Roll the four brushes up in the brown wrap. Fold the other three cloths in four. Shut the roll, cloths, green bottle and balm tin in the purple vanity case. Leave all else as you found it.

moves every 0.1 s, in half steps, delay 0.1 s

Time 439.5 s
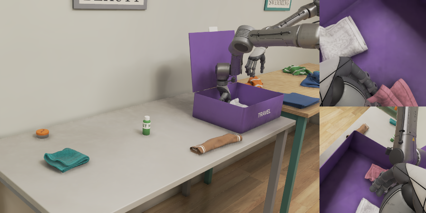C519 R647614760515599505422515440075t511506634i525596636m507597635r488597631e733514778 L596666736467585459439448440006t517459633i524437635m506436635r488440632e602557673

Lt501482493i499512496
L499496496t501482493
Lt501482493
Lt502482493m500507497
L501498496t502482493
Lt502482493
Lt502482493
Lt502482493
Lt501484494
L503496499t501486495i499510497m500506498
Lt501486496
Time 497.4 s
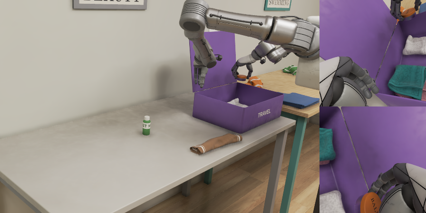C519 R625623761512592537405500530049t513519634i525584635m507585636r489579632e724546763 L556620697505600503493503400034t514474634i525424635m507424635r488423631e534526598

R470520463t499516497 L438492433494510498500t499504500i500496500m500496500r500496500
R471522465500504500500t499516497 L437492435496508501500t500501500i500499500m500499500r500499500
R476520469500504500500t499516497 L438496438496504501500t499504500i500496500m500497500r500497500
R479520474500504500500t499516497 L442498439t500501500i500499500m500500499r500499500
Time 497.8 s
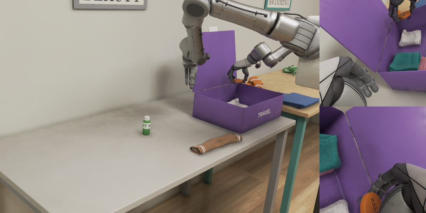C519 R619627755513592537406500533049t513519634i525584635m507585636r489579632e714553763 L543619686506600500488501401038t514476634i525422635m507422636r488421631e536513592

R482524479t499516497e465524497 L443500442498502499500t499504500i500497500m500496500r500496500
R483526480500502500500t499516497e466526495 L441504441t500501500i500499500m500499500r500499500
R485530481500504500500t499516497i498489498e468526496 L436506444t499504500i500497500m500496500r500497500e502490492
R485534482t499516497e468530494 L434510443t500501500i500499500m500499500r501500500e494516473
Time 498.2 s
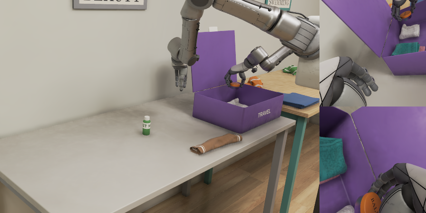C519 R615633751514592536406500535049t513519634i525584635m507585636r489579632e707559763 L530619674506600500487501401044t514479634i525419635m507419635r488418631e538507589

R485534482t499516497e471532493 L434514439t499504500i500496500m500496500r500496500e490528467
R487534483501502503500t499517497e473532491 L433516440t500501500i500499500m500499500r500499500e491530470
R490534484t499517497e476532490 L438514446t499504500i500496500m500497500r500496500e490528478
R490534486500502500500t499517497 L442514452t500501500i500499500m500499500r500499500e492530480
